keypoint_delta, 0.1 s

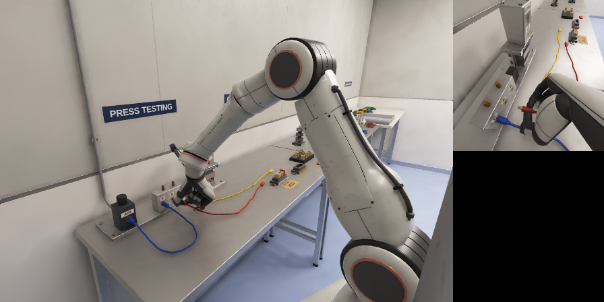R -174 485 827, -56 83 8, 60 33 73, 0, tips 25 51 154, 26 80 155, 9 64 89, -14 61 79, -31 59 72. Base. Camera 529, 0 30 95, 100 1 0

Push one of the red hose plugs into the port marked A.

R486509510500500503500501502t504528484i506474483m500500500r500500500l500501500 B500500500
